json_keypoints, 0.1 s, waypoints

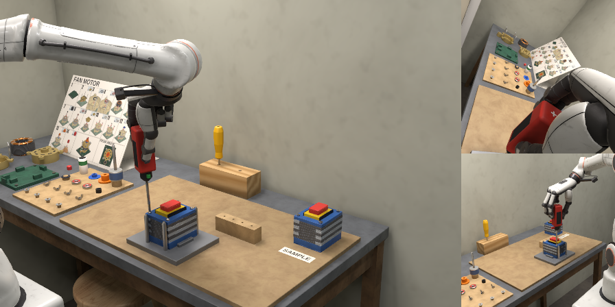R 458 -93 1068, 9 18 -98, 41 89 20, 36, tips 31 36 176, 31 93 178, 8 94 176, -14 61 80, -31 59 72. Base. Camera -407 -1050 1496, 73 59 -33, 62 -78 -2
{"arm": {"points": [447.1, -114.2, 1185.6, 446.9, -118.1, 1062.4, 470.1, -67.9, 1073.7], "thumb": [31.4, 36.0, 176.3], "index": [31.5, 93.2, 177.9], "middle": [7.7, 94.4, 176.2], "ring": [-14.2, 61.4, 79.6], "little": [-31.0, 59.0, 72.0]}, "base": [0.0, 0.0, 0.000]}

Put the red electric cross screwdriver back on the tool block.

{"arm": {"points": [447.2, -115.5, 1189.0, 449.5, -111.8, 1067.2, 467.6, -74.4, 1076.1], "thumb": [31.4, 84.1, 157.3], "index": [28.8, 65.6, 167.9], "middle": [8.2, 79.2, 170.2], "ring": [-14.4, 61.5, 79.3], "little": [-30.2, 58.6, 72.5]}, "base": [0.3, -0.4, 0.000]}
